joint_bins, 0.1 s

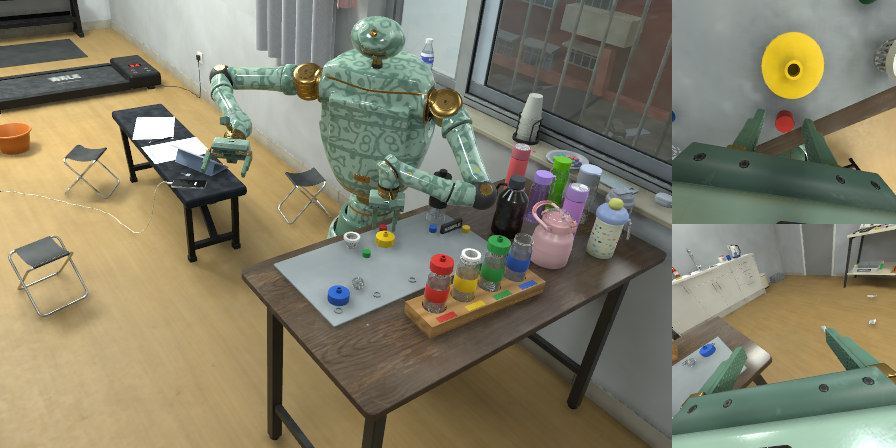R joints 71 84 -75 130 12 -36 -89, 558 -311 976, 92 25 -30, 26 -97 -1, 110. L joints 55 40 -72 134 100 -128 145, 331 142 778, 0 0 -100, 27 -96 0, 52. Torso joints 244. Base. Camera 1961 555 1840, -79 -28 -54, -37 93 6

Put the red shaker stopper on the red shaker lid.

128 128 128 128 128 128 128 255 128 128 128 128 128 128 128 120 128 128 128 128
